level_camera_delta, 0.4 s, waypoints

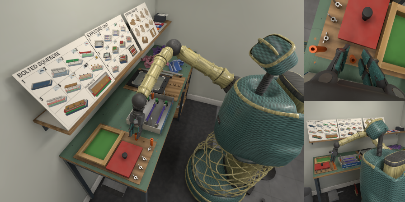R -89 854 623, -12 94 -32, -94 0 34, 36. Camera 937, 1 68 74, 100 -2 0

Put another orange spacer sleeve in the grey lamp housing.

R500507501500500500500
